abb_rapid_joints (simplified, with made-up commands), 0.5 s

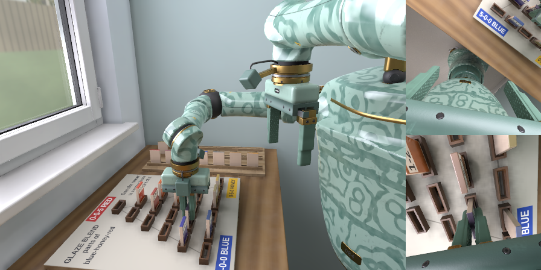R joints 102 44 -92 110 -126 107 146, 488 -192 55, -1 -2 -100, -91 42 0, 7. L joints 140 11 -86 109 -87 107 -120, 328 -14 275, 0 0 -100, -7 -100 0, 110. Torso joints 228. Base. Camera 611 428 466, -25 -92 -31, -96 28 -4
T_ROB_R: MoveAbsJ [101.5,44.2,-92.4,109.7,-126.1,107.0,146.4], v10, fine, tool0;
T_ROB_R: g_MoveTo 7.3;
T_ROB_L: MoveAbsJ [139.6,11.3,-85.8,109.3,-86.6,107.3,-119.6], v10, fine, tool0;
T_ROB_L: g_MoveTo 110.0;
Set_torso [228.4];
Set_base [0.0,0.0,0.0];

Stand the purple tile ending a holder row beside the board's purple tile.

T_ROB_R: MoveAbsJ [102.2,44.2,-92.2,109.9,-125.8,107.6,146.1], v20, fine, tool0;
T_ROB_R: g_MoveTo 28.4;
Set_base [0.0,0.1,0.0];
